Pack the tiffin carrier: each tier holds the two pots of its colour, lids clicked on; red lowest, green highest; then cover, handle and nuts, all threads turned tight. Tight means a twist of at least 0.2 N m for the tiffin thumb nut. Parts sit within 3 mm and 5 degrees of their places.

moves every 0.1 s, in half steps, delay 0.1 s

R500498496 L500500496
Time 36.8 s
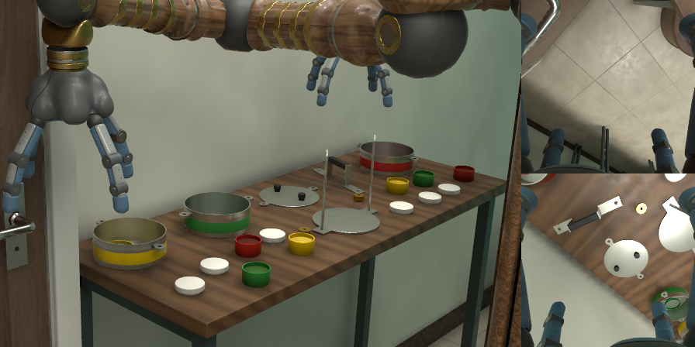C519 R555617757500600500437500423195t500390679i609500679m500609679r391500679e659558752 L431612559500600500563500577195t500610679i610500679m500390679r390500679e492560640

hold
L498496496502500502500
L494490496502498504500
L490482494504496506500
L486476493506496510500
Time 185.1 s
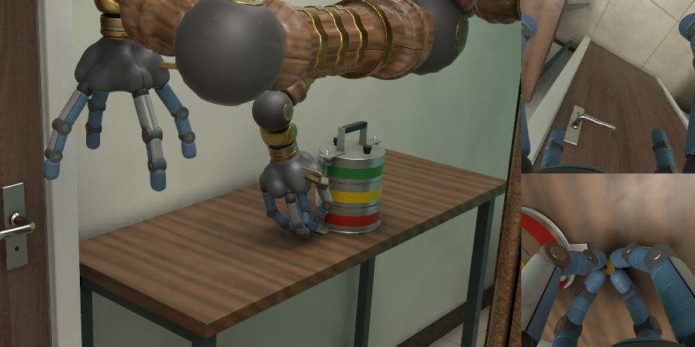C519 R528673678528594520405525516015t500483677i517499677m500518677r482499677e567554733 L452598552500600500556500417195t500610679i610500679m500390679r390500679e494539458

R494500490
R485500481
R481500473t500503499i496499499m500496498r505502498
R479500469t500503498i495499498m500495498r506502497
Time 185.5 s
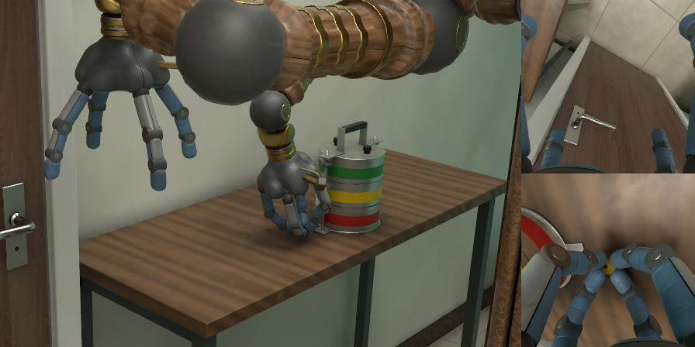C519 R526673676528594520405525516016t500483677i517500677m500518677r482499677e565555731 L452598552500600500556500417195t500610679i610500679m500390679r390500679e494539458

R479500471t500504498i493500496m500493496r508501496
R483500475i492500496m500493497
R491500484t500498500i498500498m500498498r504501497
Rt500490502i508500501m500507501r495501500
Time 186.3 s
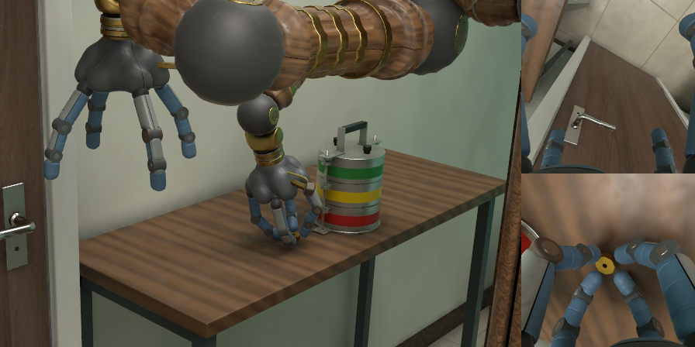C519 R521673669528594520405525516037t500471679i528499679m500528679r472500679e559557727 L452598552500600500556500417195t500610679i610500679m500390679r390500679e494539458

Rr499500500
Ri501501500
Rm500502501
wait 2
R502488500
R502476500500500502500
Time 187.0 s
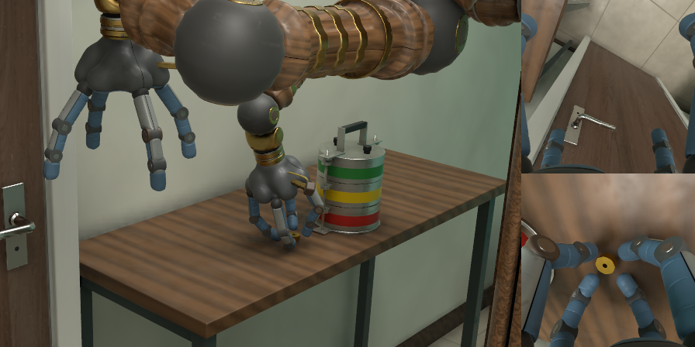C519 R521672669528594520404525516041t500470679i530500679m500530679r470500679e560557727 L452598552500600500556500417195t500610679i610500679m500390679r390500679e494539458

R504468502494500508500
R506468504489500514500m500499500
R510476504481500527500
R512484506475500535500e595496564
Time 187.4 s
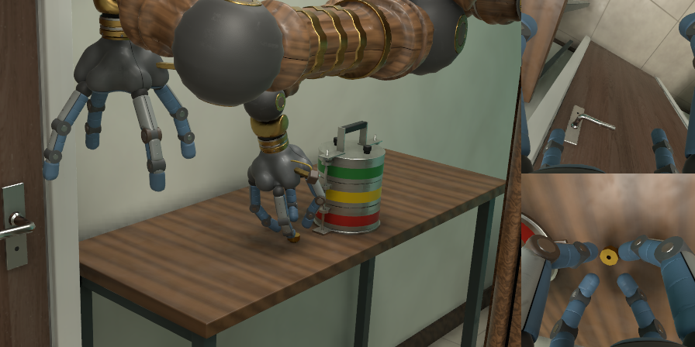C519 R521667669522596516403520515042t500470679i530500679m500531679r470500679e565553731 L452598552500600500556500417195t500610679i610500679m500390679r390500679e494539458

R510488504477500531500e584502551
R506492502485500521500
R502498500492500510500
hold
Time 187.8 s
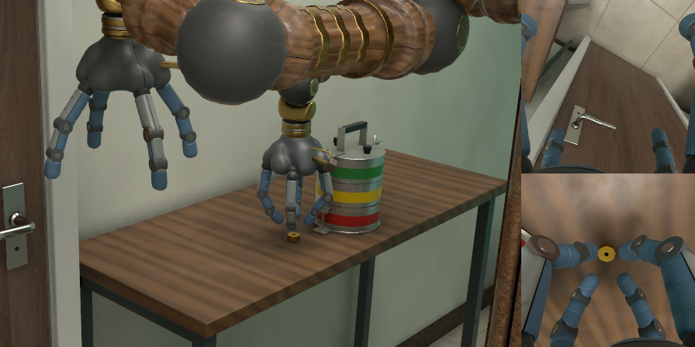C519 R522664670500600500401500513041t500470679i530500679m500530679r470500679e583553743 L452598553500600500556500417195t500610679i610500679m500390679r390500679e494539458

hold
hold
hold
hold
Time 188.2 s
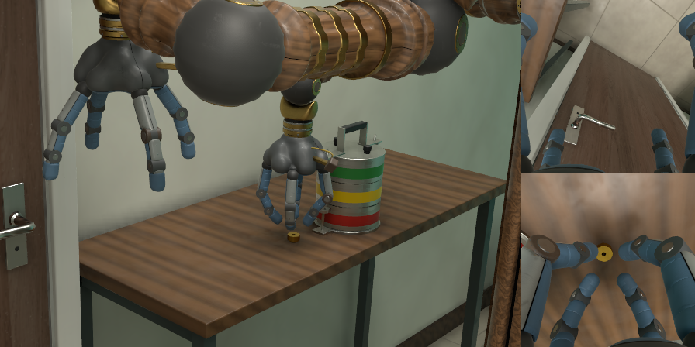C519 R521664669500600500401500513041t500470679i530500679m500530679r470500679e584554743 L452598552500600500556500417195t500610679i610500679m500390679r390500679e494539458

R504498502
R504500502
hold
hold
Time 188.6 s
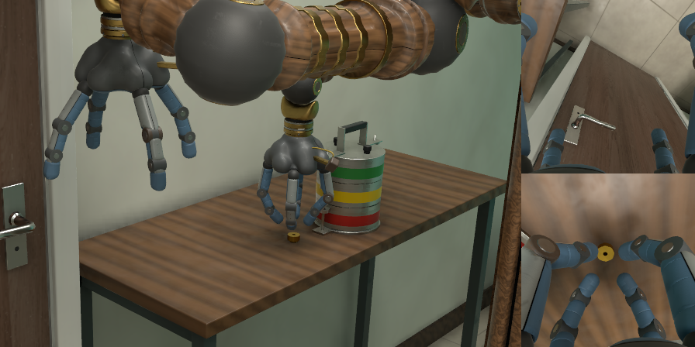C519 R522664670500600500401500513041t500470679i530500679m500530679r470500679e584554743 L452598552500600500556500417195t500610679i610500679m500390679r390500679e494539458

hold
R504510502
R506524504
R508534504
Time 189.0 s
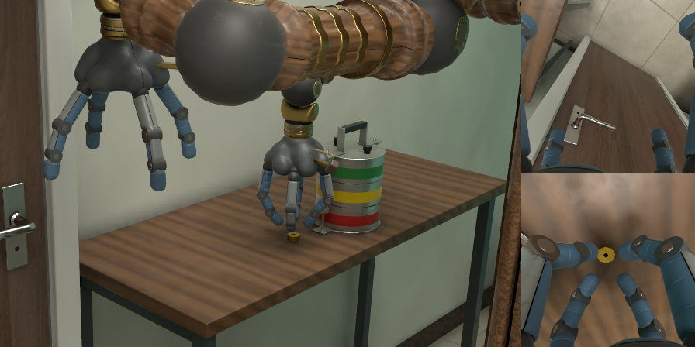C519 R522666670500600500401500513041t500470679i530500679m500530679r470500679e584554743 L452598552500600500556500417195t500610679i610500679m500390679r390500679e494539458

R506536504t500503500i497500500m500496500r503500500
R504530502t500508500i492500500m500491500r509500500
R504520500t500512500i488500500m500488500r513500500
R504510500t500502499i497500499m500496498r504500498
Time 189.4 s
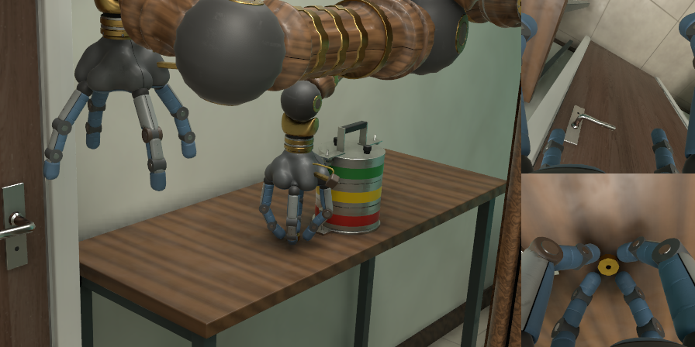C519 R523674670500600500401500513031t500475679i526500679m500525680r474500680e584560743 L452598552500600500556500417195t500610679i610500679m500390679r390500679e494539458

Rt500508496i487500494m500486493r513500493
Rt500514492i479500488m500478487r521500488
Rt500519489i473500483m500472483r527500483
Rt500518490i474500484m499474484r525499485
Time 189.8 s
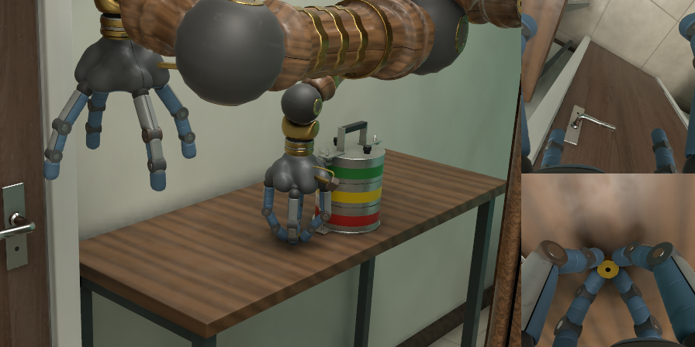C519 R523675670500600500401500513019t500480677i520499677m502518677r482501677e584561743 L452598552500600500556500417195t500610679i610500679m500390679r390500679e494539458

Ri475501484
Ri475502484
Rm497475484
R502498500i474503484r523498485
R500498500
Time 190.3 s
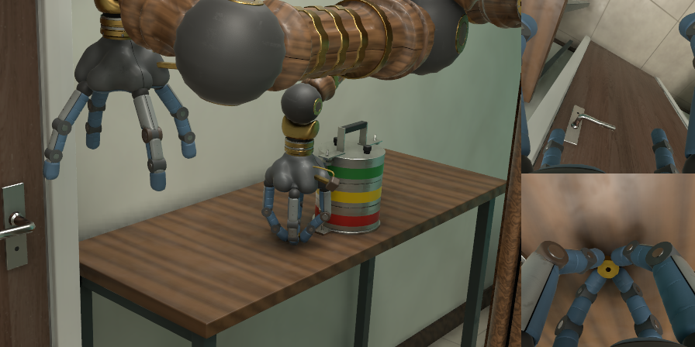C519 R523674670500600500401500513018t500480677i520499677m502518677r482501677e584561743 L452598552500600500556500417195t500610679i610500679m500390679r390500679e494539458

hold
R502498500
Rm496475484r523497485
hold
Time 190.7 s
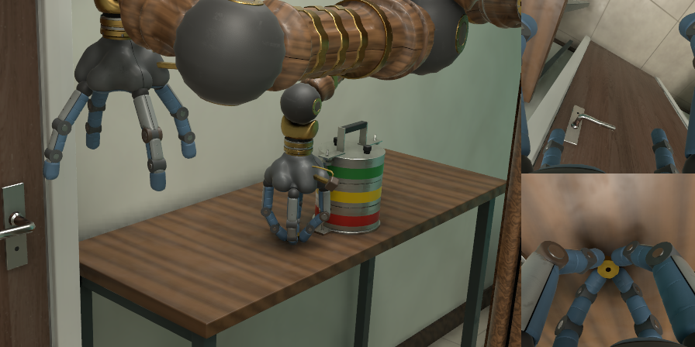C519 R522674670500600500401500513018t500480677i520499677m502518677r482501677e584561743 L452598552500600500556500417195t500610679i610500679m500390679r390500679e494539458

R502490500
R502474498
R498452494i475504485m496475485
R492426492500498500500e492456500
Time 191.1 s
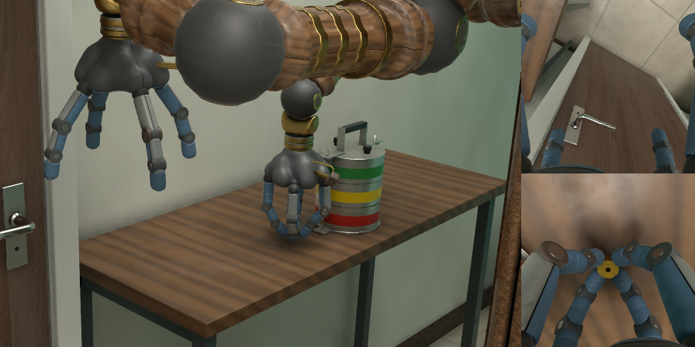C519 R522670670500600500401500513018t500480677i520499677m501518677r482501677e584559743 L452598552500600500556500417195t500610679i610500679m500390679r390500679e494539458

R490406488500494500500e488438498
R490390488500492500500e490430498
R492382490500490498500e496426498
R496380496500488498500e504426500
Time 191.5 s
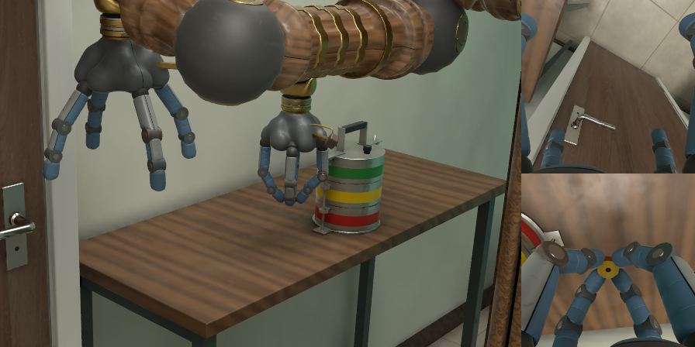C519 R519648668500600500400500509018t500480677i520500677m500519677r481500677e583547743 L452598552500600500556500417195t500610679i610500679m500390679r390500679e494539458

R506382504498488500500e520432503
R521384515500488500500e538430508
R541400534500490500500e565438517
R564426555498490498500e593454526
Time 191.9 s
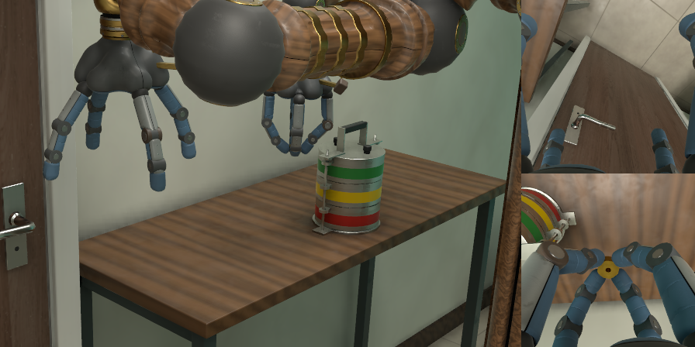C519 R522623669499600500400499499018t500480677i520500677m500519677r481500677e588530744 L452599552500600500556500417195t500610679i610500679m500390679r390500679e494539458

R575460567500492498500e603476530
R575494567500494500500e601496526
R556518550m497474484r524497486e575508519
R529530523
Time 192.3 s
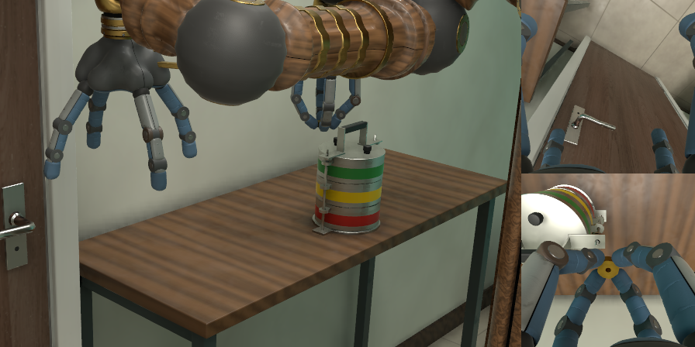C519 R537616683499600500400499494018t500480677i520500677m500519677r481500677e611523751 L452598552500600500556500417195t500610679i610500679m500390679r390500679e494539458

R508528506
hold
hold
Ri476502485r525498484
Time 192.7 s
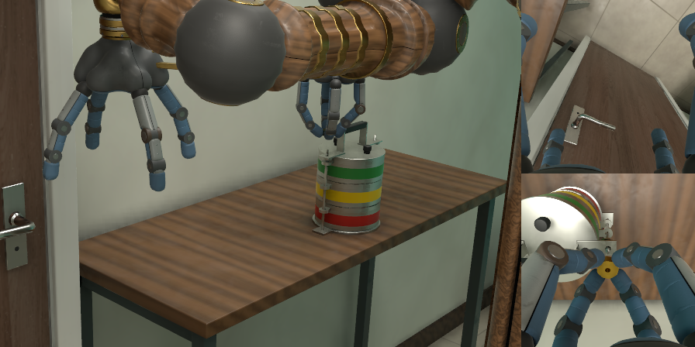C519 R538621685500600500400500494018t500480677i519501677m499518677r481500678e615526752 L452599552500600500556500417195t500610679i610500679m500390679r390500679e494539458

hold
hold
hold
R502500502
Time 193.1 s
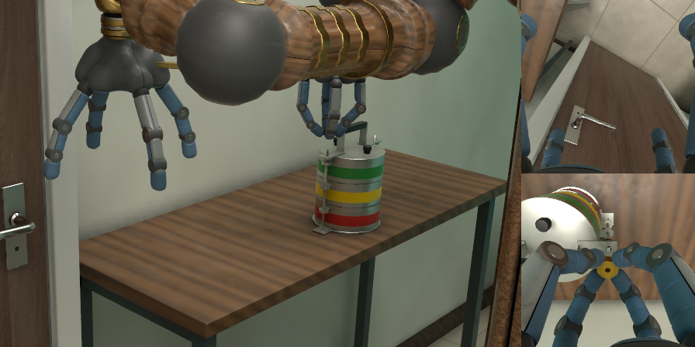C519 R539621685500600500400500494018t500480677i519501677m499518677r481500677e615526752 L452598552500600500556500417195t500610679i610500679m500390679r390500679e494539458

hold
hold
hold
R504502500
R504506500
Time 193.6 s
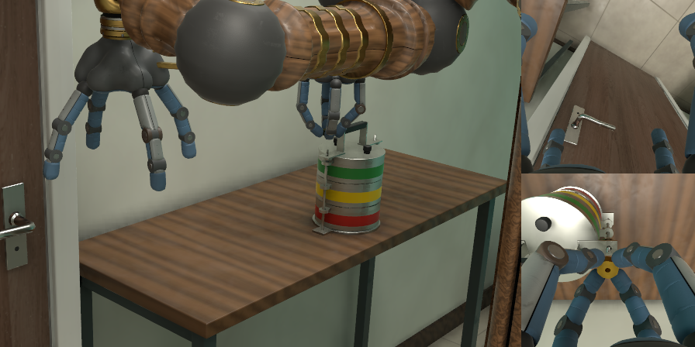C519 R539621685500600500400500494018t500480677i519501677m499518677r481500677e615526752 L452598552500600500556500417195t500610679i610500679m500390679r390500679e494539458

R502508498
R502508498
R504508500
R504508500
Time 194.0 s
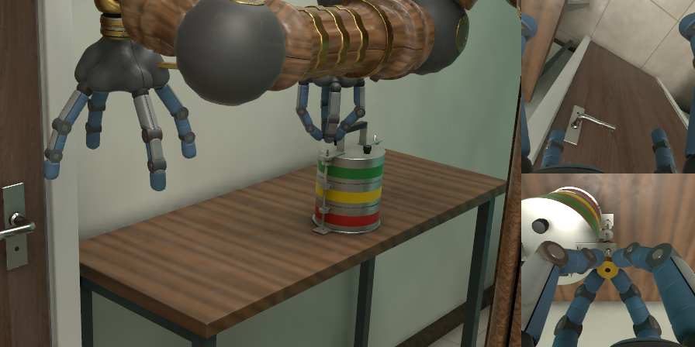C519 R538623685500600500400500494018t500480677i519501677m499518677r481500677e614527752 L452598552500600500556500417195t500610679i610500679m500390679r390500679e494539458

R504510500
R504510500t500517490i477501486m499474484r525499484
R502508500
R502508500
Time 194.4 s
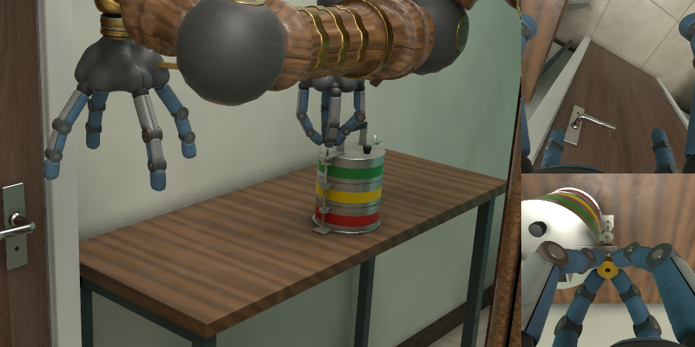C519 R539625685500600500400500494018t500480677i519500677m500518677r481500677e614529752 L452598552500600500556500417195t500610679i610500679m500390679r390500679e494539458

R504508500
R504508500
R504508500
R502510500
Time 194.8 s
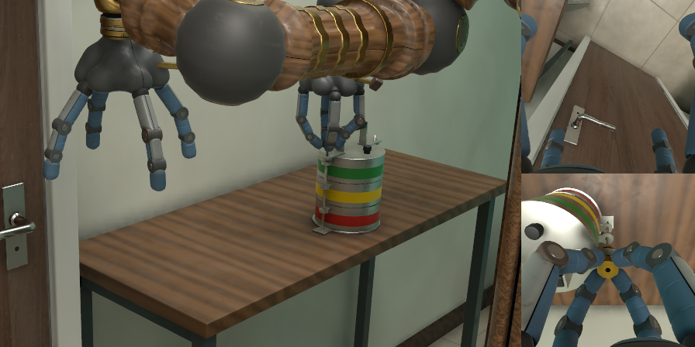C519 R539627685500600500400500494018t500480677i519500677m500518677r481500677e614530753 L452598552500600500556500417195t500610679i610500679m500390679r390500679e494539458

R502510500
R504508500
R504506500
hold
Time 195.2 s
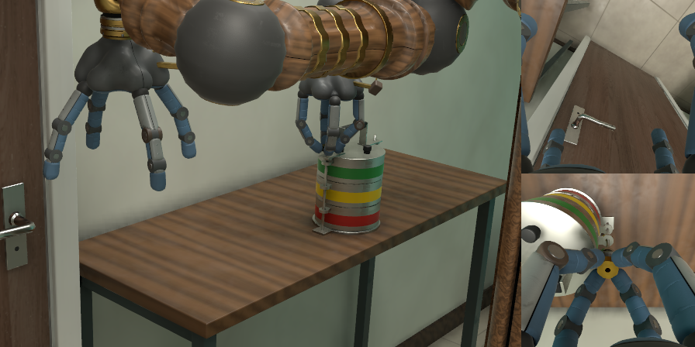C519 R539630685500600500400500494018t500480677i519500677m500518677r481500677e613532753 L452598552500600500556500417195t500610679i610500679m500390679r390500679e494539458

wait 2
Rt500513493i482501490m498480488r520498489
Rt500504498i494501497m499493497r507499497
Rt500499500i501500500m500501500r499500500
Rt500499500i501500500m500501500
Rt500498499i502500499m500501499r499500499
Rt500498499m500502499r499500499
Rt500494500i506500500m500507500r494500500
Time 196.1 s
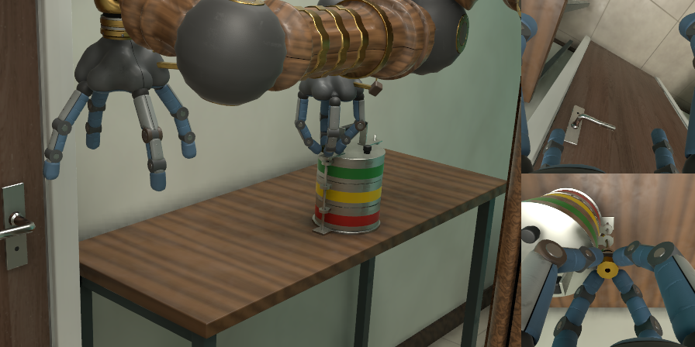C519 R539630685500600500400500494024t500478677i521500677m500521678r478501678e613532753 L452598552500600500556500417195t500610679i610500679m500390679r390500679e494539458

Rt500493501i508500501m500510500r491499500
Ri507500502m500508501r492499501
Rt500497501
Rt500498501i503500501
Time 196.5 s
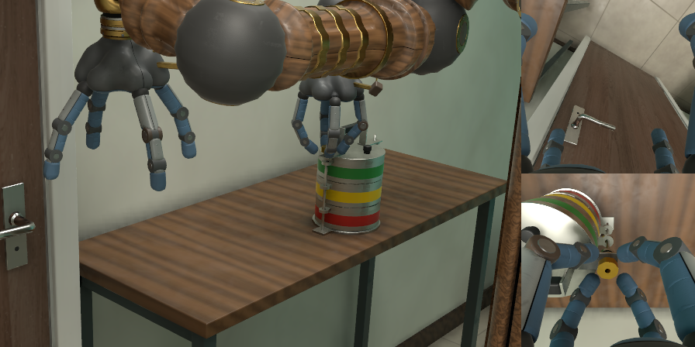C519 R539630685500600500400500494039t500471678i529500678m500530678r470500678e613532753 L452598552500600500556500417195t500610679i610500679m500390679r390500679e494539458

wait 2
R502484500e496486496
R502466500e498474494
R504446500r500500501e506464494
R506430504i499500500
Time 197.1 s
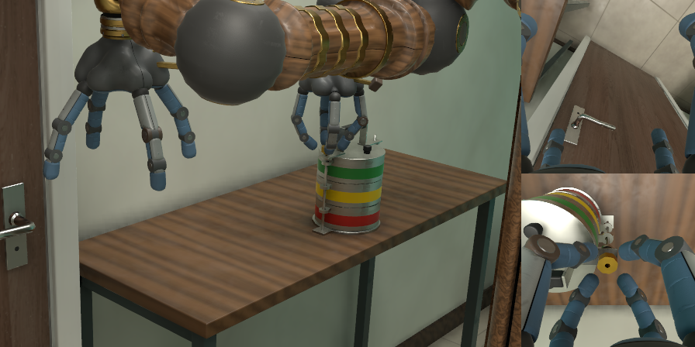C519 R538625685500600500400500494041t500470679i531500679m500530678r469500678e614527752 L452598552500600500556500417195t500610679i610500679m500390679r390500679e494539458

R515418523r501500500
R526416549
R541442580e596472500
R554472606e612492500
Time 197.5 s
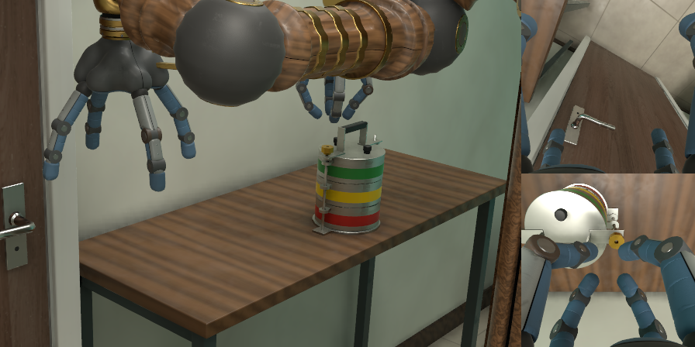C519 R541609690499600500400499494041t500470679i530500679m500531678r470500679e623520752 L452598552500600500556500417195t500610679i610500679m500390679r390500679e494539458

R559494616e612508498
R559506614500498498500e606514496
R556518612500494498500e592522492
R554530608500486500500e584532491
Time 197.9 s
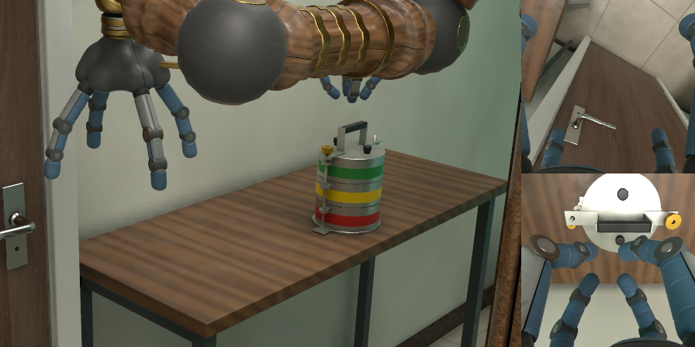C519 R553606714500600499400500493041t500470679i530500679m500531678r470500679e649520751 L452598553500600500556500417195t500610679i610500679m500390679r390500679e494539458

R550552600496468500500e570548493
R546574588492452500500
R533596563492442502500
R519614537492436504500e510584506
